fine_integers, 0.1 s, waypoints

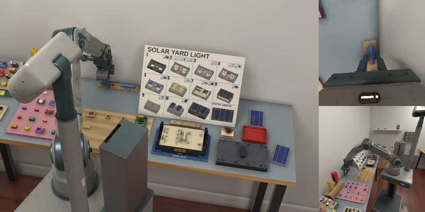R 315 -597 31, 9 -27 -96, 30 -91 29, 26. Base. Camera -643 791 1453, 32 -65 -69, -88 -47 3
31473,-59737,3062,28193,4485,649,2622,0,0,0

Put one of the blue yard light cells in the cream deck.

31646,-60101,1942,28168,4414,666,2622,-5,-5,-4
